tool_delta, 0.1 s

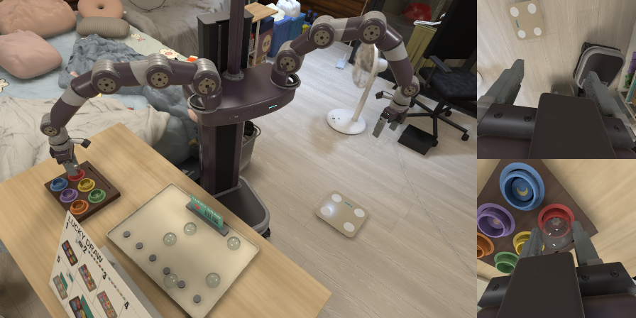R -598 950 809, 0 100 0, -28 0 96, 47. L 685 830 990, 0 100 0, -88 0 -48, 94. Base. Camera 1023, 5 73 69, 100 -7 0

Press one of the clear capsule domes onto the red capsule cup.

R500500500500500500490 L500500500 B500500500
